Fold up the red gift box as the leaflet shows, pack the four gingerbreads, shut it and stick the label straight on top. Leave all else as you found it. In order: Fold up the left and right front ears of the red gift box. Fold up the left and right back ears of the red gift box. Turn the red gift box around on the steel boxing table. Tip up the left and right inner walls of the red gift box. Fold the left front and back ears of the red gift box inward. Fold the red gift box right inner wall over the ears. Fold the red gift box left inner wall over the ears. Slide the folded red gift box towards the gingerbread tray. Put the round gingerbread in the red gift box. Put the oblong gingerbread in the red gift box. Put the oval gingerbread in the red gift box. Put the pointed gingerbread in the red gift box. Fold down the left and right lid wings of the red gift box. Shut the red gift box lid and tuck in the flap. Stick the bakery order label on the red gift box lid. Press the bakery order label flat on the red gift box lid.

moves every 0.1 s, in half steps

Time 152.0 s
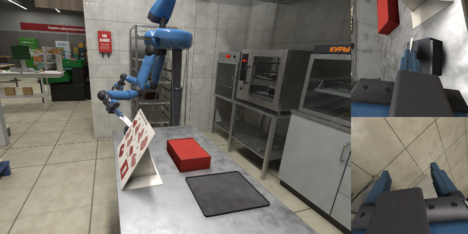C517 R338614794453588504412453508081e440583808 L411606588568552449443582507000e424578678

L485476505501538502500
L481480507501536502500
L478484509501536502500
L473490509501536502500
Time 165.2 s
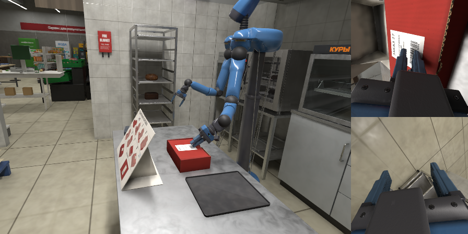C517 R503614728453588503412453506081e606583743 L528626526424564493564577505013e601577604

L495492498
L485482496
L466484490
L455496487
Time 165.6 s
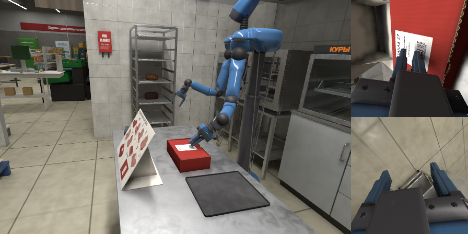C517 R503614727453588503412453506081e606583743 L524624525424564493564576505014e599576602

L465508488
L484518495
L497514499
L500502500
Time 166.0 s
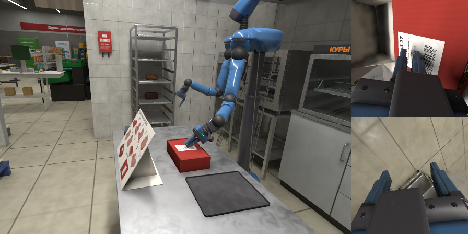C517 R503614728453588503412453506081e606583743 L519626523424564493564577505013e597573599

L495492498
L487484496
L468486489
L453496486
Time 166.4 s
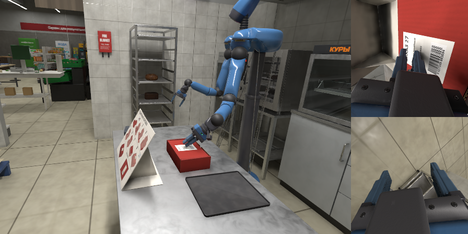C517 R503614727453588503412453506081e606583743 L516623522424564493564576505014e595572597

L463508489
L487516496
L497512499
L502504499
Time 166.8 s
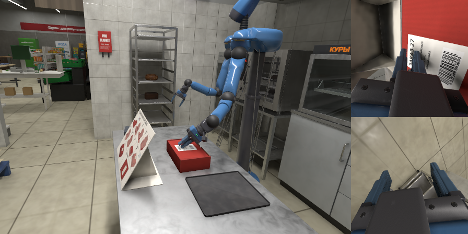C517 R503614728453588503412453506081e606583743 L511625521424564493564577505013e591569594

hold
hold
L504468504
L508436512500500500507
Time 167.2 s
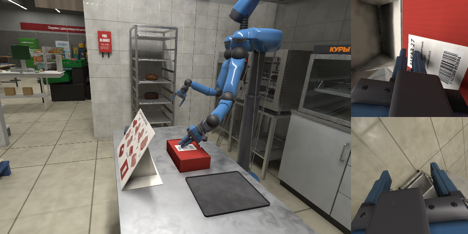C517 R503614727453588503412453506081e606583743 L511623521424564493564576505014e592570595

L523434533
L538450555500500500519
L545462567
L546466569501500502533
